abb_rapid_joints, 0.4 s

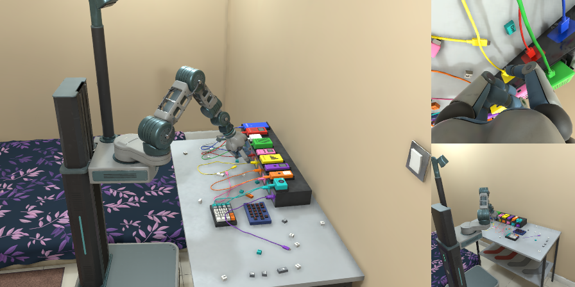R joints 41 -87 41 109 19 3 33, 596 160 60, 52 7 -85, 84 11 53, 0, tips 0 21 128, 20 0 158, 0 -19 95, -20 0 158. Torso joints 585. Base. Camera 322 -1707 1115, 6 89 -46, 100 -6 2
MoveAbsJ [40.7,-87.0,41.4,109.3,19.4,3.3,33.3], vmax, fine, tool0;
g_MoveTo 0.0;
Set_thumb [0.0,21.5,128.0];
Set_index [20.3,0.0,158.0];
Set_middle [0.0,-18.7,95.3];
Set_ring [-20.1,0.0,157.7];
Set_torso [585.0];
Set_base [0.0,0.0,0.0];

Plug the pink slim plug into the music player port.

MoveAbsJ [45.7,-89.6,36.7,116.4,11.6,-3.1,19.7], vmax, fine, tool0;
Set_thumb [0.0,27.4,121.6];
Set_index [20.1,0.0,157.9];
Set_middle [0.0,-23.3,98.0];
Set_ring [-21.0,0.0,158.5];
